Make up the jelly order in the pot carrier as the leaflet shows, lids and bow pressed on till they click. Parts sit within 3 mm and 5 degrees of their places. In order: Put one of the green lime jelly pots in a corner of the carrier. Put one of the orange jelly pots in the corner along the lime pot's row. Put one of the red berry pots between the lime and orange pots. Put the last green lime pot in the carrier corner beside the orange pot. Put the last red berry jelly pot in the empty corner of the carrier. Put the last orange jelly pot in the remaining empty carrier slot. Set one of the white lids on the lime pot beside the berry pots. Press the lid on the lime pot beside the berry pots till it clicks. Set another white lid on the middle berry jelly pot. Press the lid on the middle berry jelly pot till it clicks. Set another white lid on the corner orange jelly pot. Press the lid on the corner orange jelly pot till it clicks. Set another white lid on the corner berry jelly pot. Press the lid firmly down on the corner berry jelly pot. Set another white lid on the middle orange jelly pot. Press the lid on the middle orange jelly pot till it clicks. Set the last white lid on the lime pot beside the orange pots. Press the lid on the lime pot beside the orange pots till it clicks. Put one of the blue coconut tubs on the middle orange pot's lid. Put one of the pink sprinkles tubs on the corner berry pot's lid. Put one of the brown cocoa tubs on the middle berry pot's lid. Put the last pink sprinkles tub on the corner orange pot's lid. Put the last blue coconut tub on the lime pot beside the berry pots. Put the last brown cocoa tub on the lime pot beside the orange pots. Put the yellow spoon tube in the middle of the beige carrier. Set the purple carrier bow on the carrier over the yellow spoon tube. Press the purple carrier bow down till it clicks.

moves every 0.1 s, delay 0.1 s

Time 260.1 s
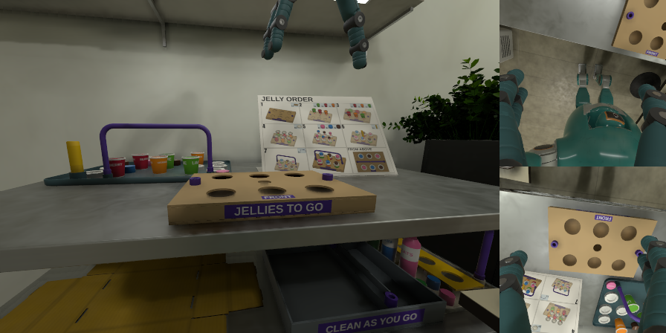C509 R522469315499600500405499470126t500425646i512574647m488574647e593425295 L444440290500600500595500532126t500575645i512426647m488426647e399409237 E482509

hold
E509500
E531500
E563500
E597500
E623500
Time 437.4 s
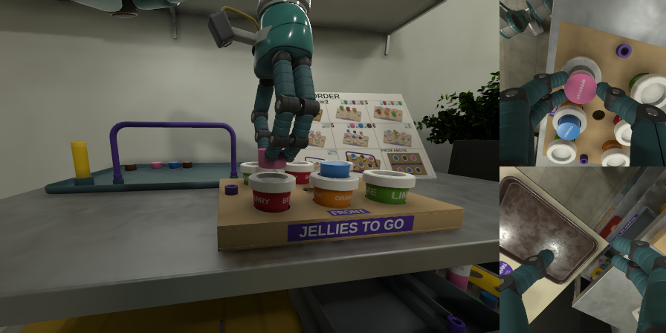C509 R592469247500600501426500568067t500457645i512542646m488542647e607423174 L504502302493600498467500594030t500523645i512476647m488476646e440434332 E543509

L500509500
hold
L500502500
L500501500
hold
Lt500495499i500505499m500504500
Lt500498500i500502500m500501500
L500501500t500501500i500499500m500499500
Lt500502500i500498500m500498500
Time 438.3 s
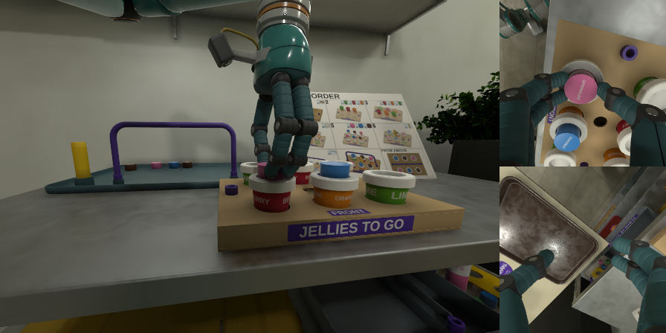C509 R592469247500600500426500568067t500457645i512542646m488542647e607423174 L504506302493600498467500594031t500524646i512476647m488476647e441435333 E543509

Lt500503500i500496500m500497500
Lt500504500i500495500m500496500
Lt500505500m500493500
Lm500493500
Lm500494500
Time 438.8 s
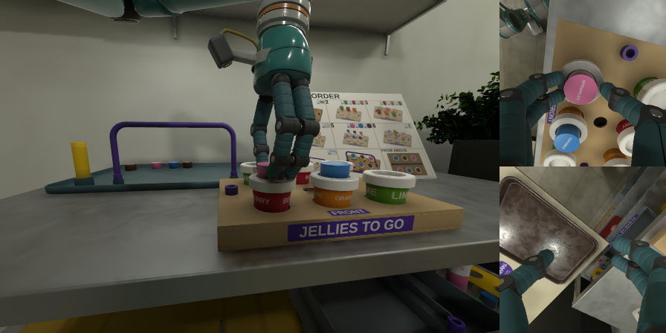C509 R592469247500600500426500568067t500457645i512542646m488542647e607423174 L504506302493600498467500594041t500529646i512471647m488471646e441435333 E543509

Lm500499500
L500498500m500502500
L500485500t500501500
L499470501
L496458505500498499500
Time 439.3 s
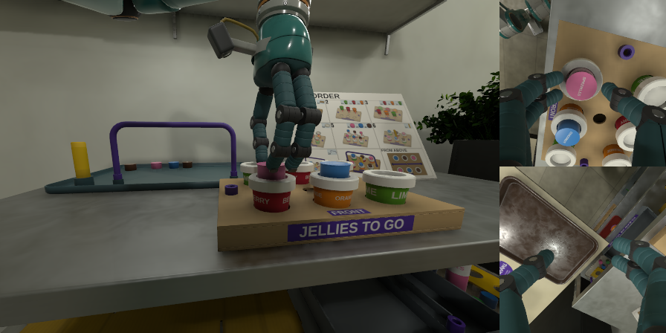C509 R592469247500600500426500568067t500457645i512542646m488542647e607423174 L504502302493600498467500594044t500531646i512470647m488469646e440435332 E543509

L491452511501497499500
L483453519501496499500
L476460527501495499500
L470472535501495499500
L466484540501496499500
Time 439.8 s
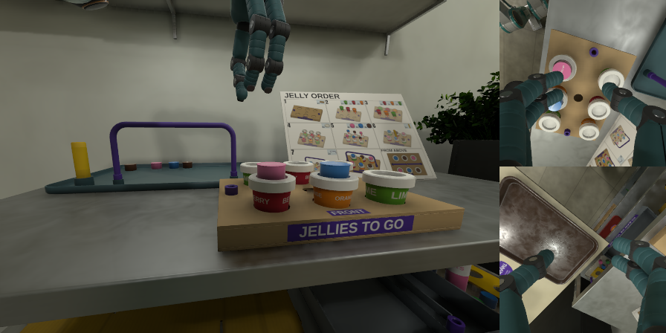C509 R592469247500600501426500568067t500457645i512542646m488542647e607423174 L495479312496600499461499592044t500531646i512470647m488469646e428433328 E543509

L464493542501496499500
L464500542502495499500
L464504542502495499500
L463506542502495499500
L462506542502496499500
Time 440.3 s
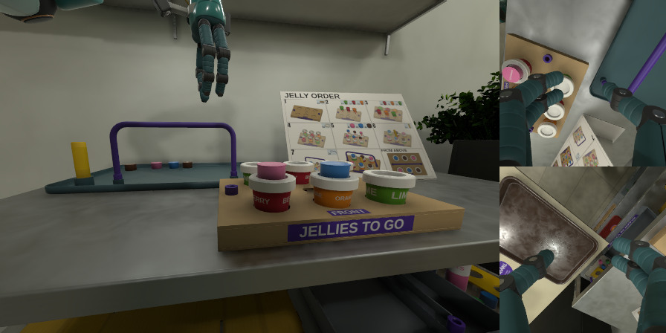C509 R592469247500600501426500568067t500457645i512542646m488542647e607423174 L476477334499600500453499588044t500531646i512470647m488469646e409441322 E543509

L462506541502496499500
L462507540502495499500e483511489
L462507540502495499500e486511491
L461507540502496498500
L460507539502496499500
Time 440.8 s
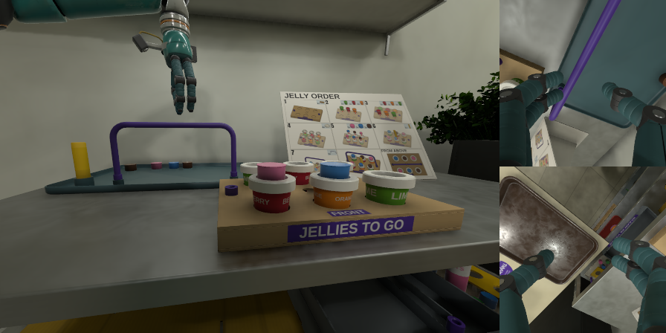C509 R591469247500600501426500568067t500457645i512542646m488542647e607423174 L455481356502600502446499584044t500531646i512470647m488469646e398448315 E543509

L459507538502495499500
L459507536502495499500
L458508535502496499500
L457508534502496499500e500503501
L456508533502495499500e501503501
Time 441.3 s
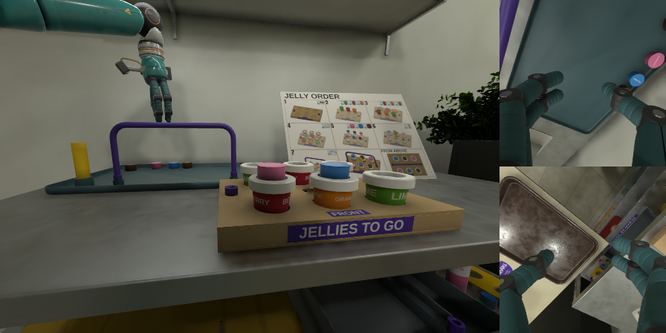C509 R592469247500600501426500568067t500457645i512542646m488542647e607423174 L432485376505600504439499579044t500531646i512470647m488469646e394449312 E543509

L455508531502495499500e503501503
L454510529502495499500
L454512528502496499500
L455518527501496499500
L458523525502496499500
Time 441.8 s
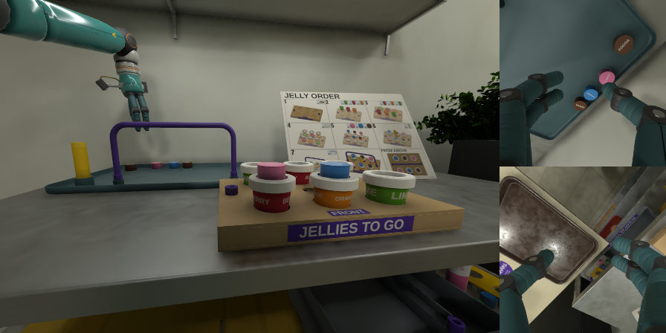C509 R592469247500600501426500568067t500457645i512542646m488542647e607423174 L407491391508599507433500574044t500531646i512470647m488469646e397449315 E543509

L465531522502495499500
L471536518502495499500
L480537513502496499500
L489535508502497499500
L495524504
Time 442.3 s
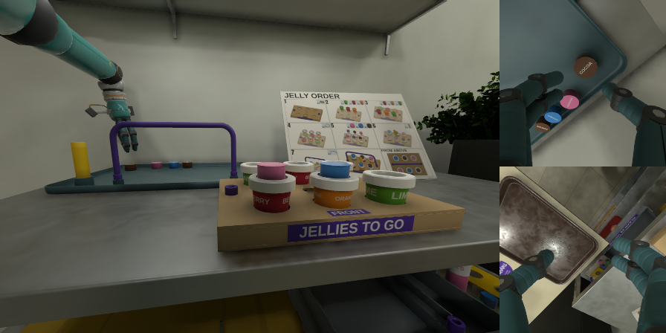C509 R592469247500600501426500568067t500457645i512542646m488542647e607423174 L391508400510599509427501568044t500531646i512470647m488469646e407449323 E543509

hold
L500501500
hold
hold
L501510500
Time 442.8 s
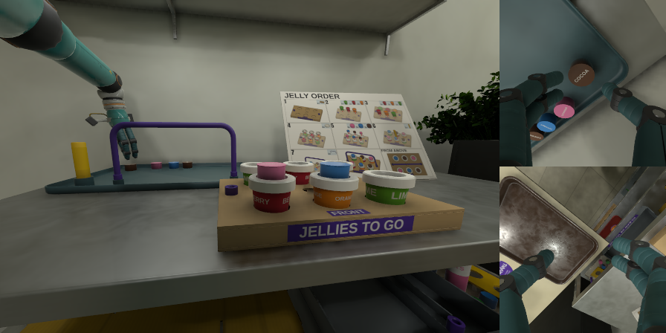C509 R592469247500600501426500568067t500457645i512542646m488542647e607423174 L390513401510599510426500568044t500531646i512470647m488469646e407451324 E543509

L502519500
L501520500
L500516500
L500509500
hold
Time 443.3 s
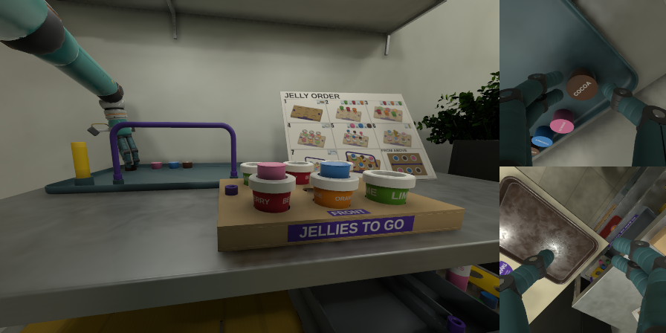C509 R592469247500600500426500568067t500457645i512542646m488542647e607423174 L391521401510599510426501568044t500531646i512470647m488469646e407452324 E543509

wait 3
Lt500494499i500506499m500505500
hold
Lt500495500m500505500
Lt500496500i500504500m500504500
Lt500496500i500504500m500504500
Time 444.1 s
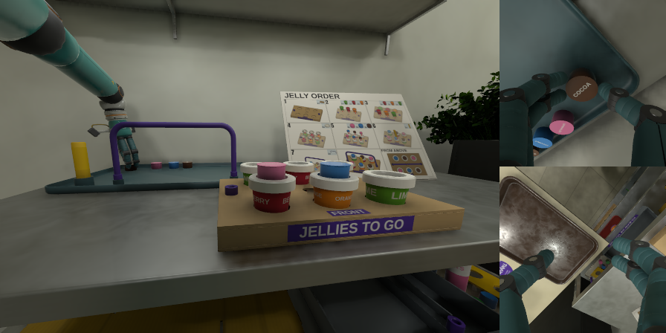C509 R592469247500600500426500568067t500457645i512542646m488542647e607423174 L391521401510599510426500568034t500526645i512475646m488474646e407452325 E543509

Lt500501500i500504500m500505500
Lt500498500i500501500m500501500
Lt500494498i500503499m500503499
L504494499t500492498
L511483498t500492498i500504499m500505499
L523476494i500505499
L537474491
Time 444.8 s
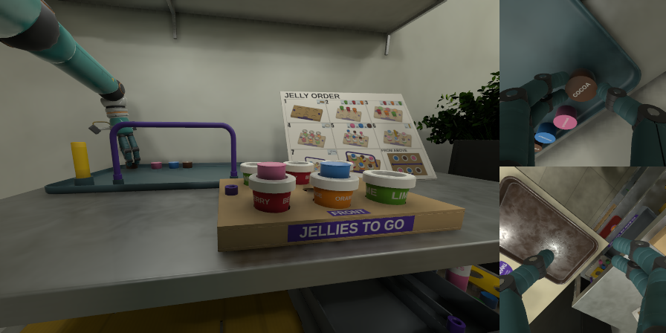C509 R592469247500600500426500568067t500457645i512542646m488542647e607423174 L393518400510599510426500568031t500524645i512477646m488476647e406451323 E543509

L546475489
L549477489
L551479488
L551480488
L551481487
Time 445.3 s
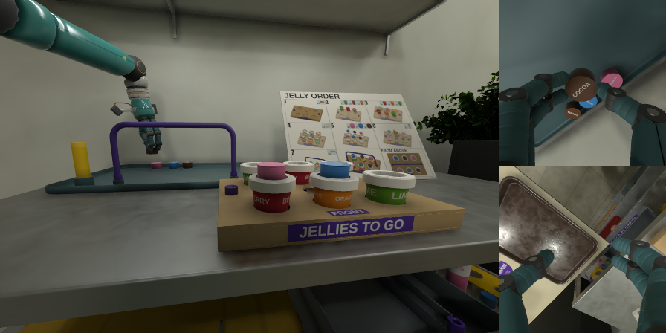C509 R592469247500600500426500568067t500457645i512542646m488542647e607423174 L417505395509599511426500568030t500524645i512477647m488476647e398448316 E543509

L551481485
L550481482
L549482480
L549483478
L548483476
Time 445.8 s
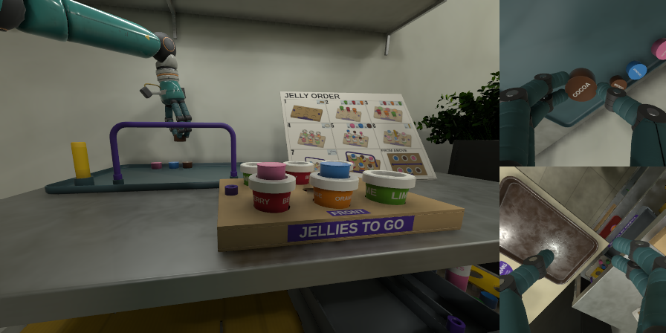C509 R592469247500600500426500568067t500457645i512542646m488542647e607423174 L444494386509599511426499567030t500524645i512477647m488476647e401447317 E543509

L547483475
L547483473
L546484472
L545485471
L544485469
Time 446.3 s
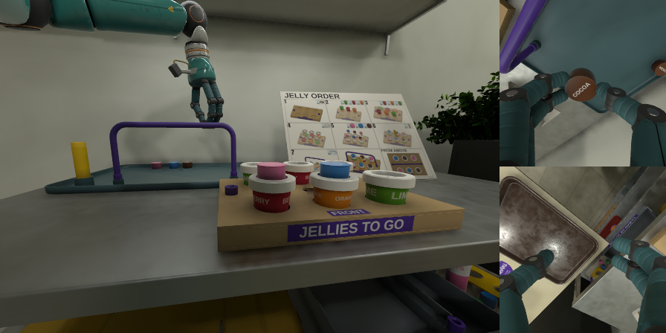C509 R592469247500600500426500568067t500457645i512542646m488542647e607423174 L470485373509599511426499567030t500524645i512477647m488476647e407444322 E543509

L544485467
L543485467e524489510
L543486467e527487509
L543488466
L543492465
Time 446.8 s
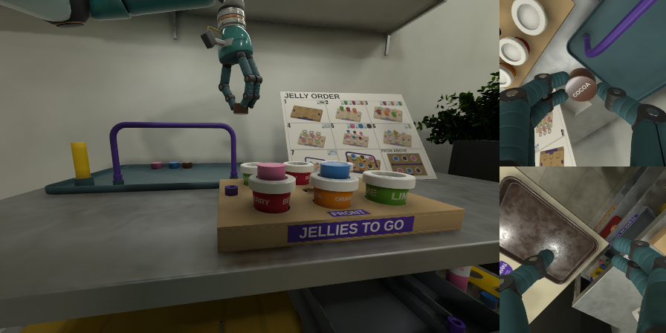C509 R592469247500600500426500568067t500457645i512542646m488542647e607423174 L493477355509599511426499568030t500524645i512477647m488476647e420439328 E543509

L543499466
L542511467
L536525472
L527538479
L517544486e512506505
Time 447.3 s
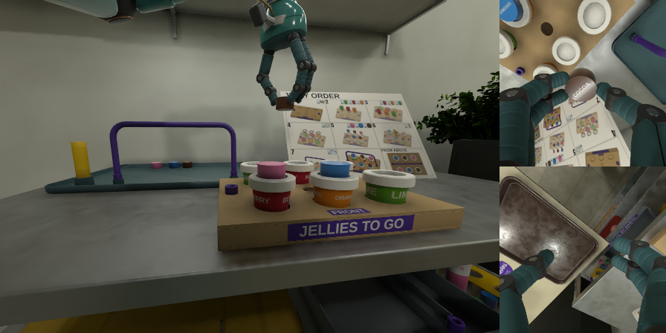C509 R592468247500600500426500568067t500457645i512542646m488542647e607423174 L516480338509599511426499567030t500524645i512477647m488476647e438436333 E543509

L509542493499500499500
L503530497
L500514499
hold
hold
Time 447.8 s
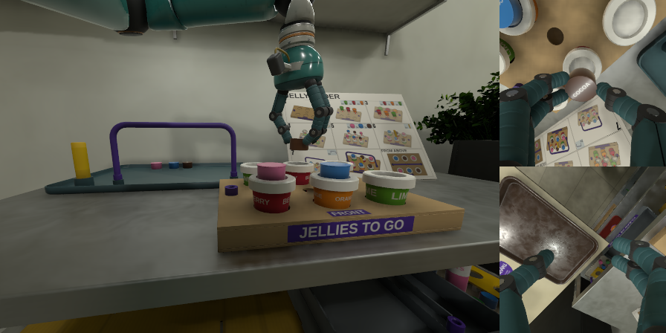C509 R592469247500600500426500568067t500457645i512542646m488542647e607423174 L521498334509599510426500567030t500524645i512477647m488476647e441440335 E543509

hold
L499508500
L499515500
L499516500
L500514500
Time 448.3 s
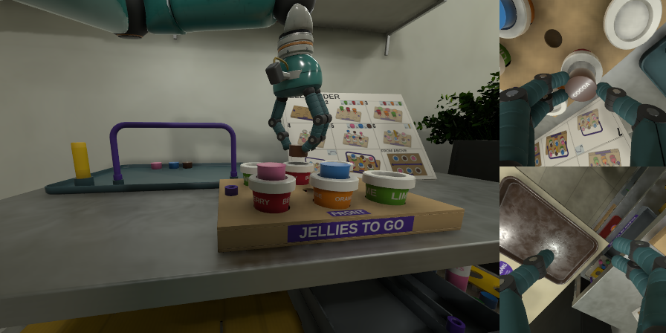C509 R592469247500600500426500568067t500457645i512542646m488542647e607423174 L520501334509599510426500567030t500524645i512477647m488476647e441441335 E543509

L500512499
L500509499
hold
hold
hold
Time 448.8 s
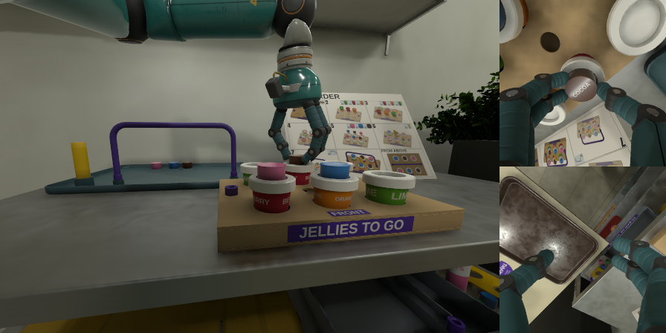C509 R592469247500600501426500568067t500457645i512542646m488542647e607423174 L520506333510599510426500567030t500524645i512477647m488476647e441443336 E543509

L500501501t500497499i500503499m500503499
Lt500499500i500501500m500501500
Lt500502500i500498500m500498500
Lt500503500i500497500m500497500
Lt500504500i500496500m500496500
Lt500504500i500496500m500496500
Lm500498500
hold
L500492500
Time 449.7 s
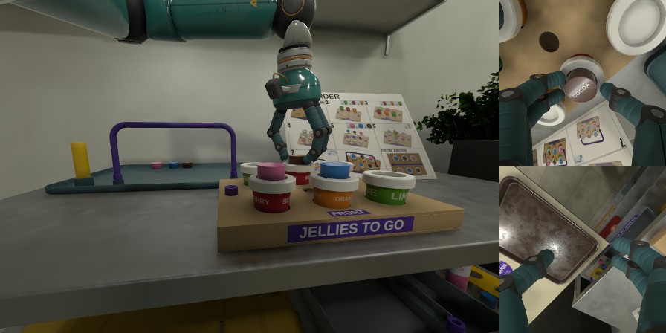C509 R592469247500600500426500568067t500457645i512542646m488542647e607423174 L520506334509599510426500567041t500529645i512472647m488471647e441443336 E543509

L499479500
L495466504500499500500
L489458511500497500500
L480461520500496500500
L471471529500496500500
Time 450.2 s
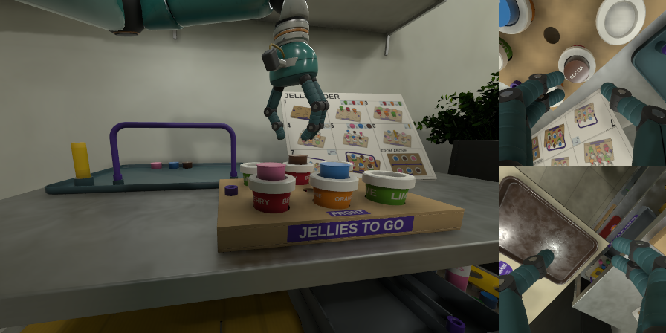C509 R592469247500600501426500568067t500457645i512542646m488542647e607423174 L518493336509599510425500566041t500530645i512471647m488471647e438440334 E543509

L465483535500496501500
L462494537500496501500e472501491
L462501538500495500500
L462505538501495500500
L461509537501496501500
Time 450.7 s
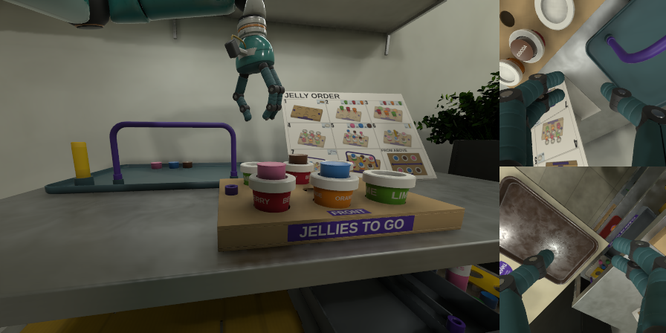C509 R592469247500600500426500568067t500457645i512542646m488542647e607423174 L500485354509599510420501560042t500530645i512471647m488471647e424440330 E543509

L461510537501496500500
L461510536500496500500
L460510535500496501500
L460510534501496501500
L459510534501495500500
